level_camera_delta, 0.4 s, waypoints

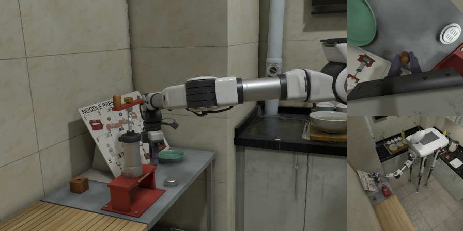R -90 451 1198, -1 100 0, 36 0 -93, 22. Base. Camera 501, -1 23 97, 100 4 0

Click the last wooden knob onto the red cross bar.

R494345468500500500490 B500500500
